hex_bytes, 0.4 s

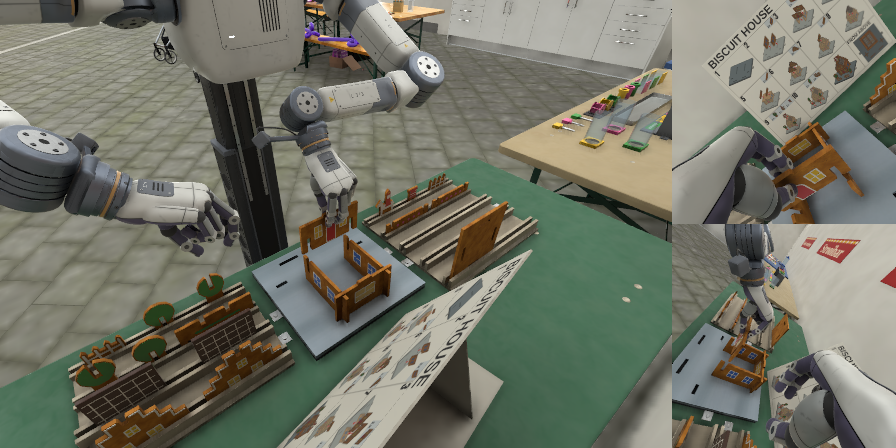R -201 345 394, 21 98 8, 91 -22 35, 31, tips 15 24 124, 23 70 126, 6 70 125, -10 40 67, -22 39 60. L -29 446 574, 0 100 -2, -59 1 81, 2, tips 15 -37 124, 24 -54 126, 6 -54 125, -10 -42 56, -22 -42 51. Base. Camera 618, -2 63 78, 100 4 0

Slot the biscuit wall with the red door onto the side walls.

800800800800800800AC380080080080080080080080080080080080080080080081680E865800800800FFF800800800800800800800800800800800800800800800800800800
